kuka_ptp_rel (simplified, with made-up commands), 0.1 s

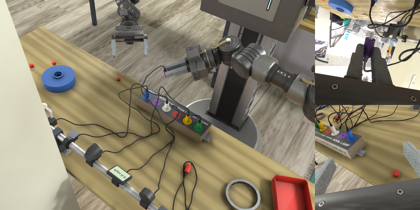R joints 39 84 -95 132 27 -4 -129, 417 -302 108, 73 62 -29, 64 -77 0, 110. L joints 72 20 -95 126 -12 -59 -85, 471 -90 173, 58 -71 -40, 74 66 -11, 14. Torso joints 703. Base. Camera 1117 290 826, -57 -36 -74, -58 81 4

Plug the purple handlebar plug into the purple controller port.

R: PTP_REL {A1 -0.08, A2 -0.13, A3 -0.05, A4 -0.12, A5 0.09, A6 0.02, A7 -0.08}
L: PTP_REL {A1 -5.33, A2 -0.79, A3 -1.52, A4 -1.15, A5 14.92, A6 0.52, A7 -16.04}
L: GRIP(0.3)
SET_torso({t1 1.0})
